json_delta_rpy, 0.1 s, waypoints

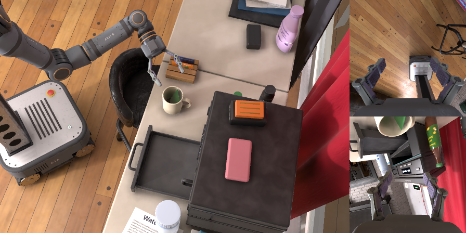R 526 -473 216, 2 -94 -34, 95 -9 29, 80. L 641 217 129, 0 0 -100, 0 -100 0, 106. Camera 122 -1111 1499, 24 35 -91, 85 -52 2

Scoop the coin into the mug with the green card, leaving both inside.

{"right": {"position": {"x": 3.6, "y": -12.6, "z": 35.1}, "rotation": {"roll": -0.2, "pitch": 0.1, "yaw": -0.3}}, "left": {"position": {"x": 0.0, "y": -0.4, "z": 0.1}, "rotation": {"roll": 0.0, "pitch": -0.1, "yaw": 0.0}}}
